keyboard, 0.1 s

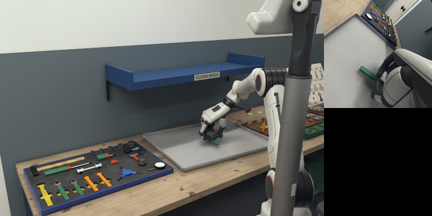R 241 598 1412, -7 99 14, -96 -3 -27, 1, tips 25 50 154, 27 82 156, 9 62 91, -14 59 81, -31 59 74. Base. Camera 1436, 0 29 96, 100 1 0

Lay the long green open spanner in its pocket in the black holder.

> x1 ring 0 2 -1
